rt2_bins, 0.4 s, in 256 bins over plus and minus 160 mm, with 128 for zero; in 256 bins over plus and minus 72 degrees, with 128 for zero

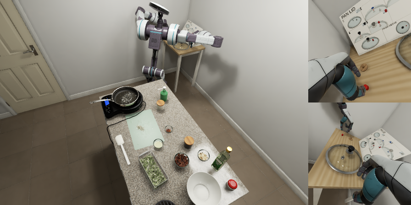R 531 -370 951, 0 0 -100, 95 31 0, 52, tips 21 22 153, 33 95 155, 9 94 154. L 845 41 911, -1 0 -100, -84 53 1, 19, tips 22 -31 152, 22 -86 154, 8 -54 92. Base. Camera -1805 -561 2128, 65 21 -73, 32 -95 1

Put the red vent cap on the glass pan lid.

0 124 123 122 128 128 131 143 128 128 128 128 128 128 128 128 128 128 128 122 128 128 128 206 128 134 129 128 123 129 128 128 129 128 128 128
